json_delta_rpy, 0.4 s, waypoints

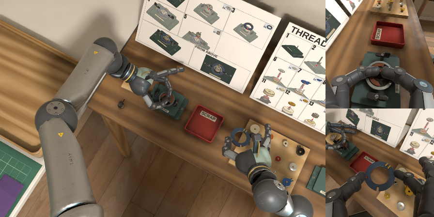R 505 40 165, 64 42 -64, 55 -83 1, 51, tips 0 -35 145, 23 78 145, 0 34 146, -23 78 145. L 576 294 41, 1 -84 -54, -100 -1 -1, 1, tips 0 11 129, 23 -102 129, 0 -8 131, -23 -102 129. Camera 158 120 1271, 29 14 -95, 40 -91 -1

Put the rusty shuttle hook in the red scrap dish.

{"right": {"grip": 0.29, "thumb": {"thumb_x": 0.0, "thumb_y": 11.5, "thumb_z": -2.1}, "index": {"index_x": 0.0, "index_y": 0.3, "index_z": -0.1}, "middle": {"middle_x": 0.0, "middle_y": -17.4, "middle_z": -3.4}, "ring": {"ring_x": 0.0, "ring_y": 0.7, "ring_z": -0.5}}, "left": {"position": {"x": 0.1, "y": -0.6, "z": 3.0}, "grip": 0.00, "thumb": {"thumb_x": 0.0, "thumb_y": -3.9, "thumb_z": -2.2}, "index": {"index_x": 0.0, "index_y": 9.8, "index_z": 8.5}, "middle": {"middle_x": 0.0, "middle_y": 6.2, "middle_z": -3.3}, "ring": {"ring_x": 0.0, "ring_y": 10.0, "ring_z": 8.3}}}
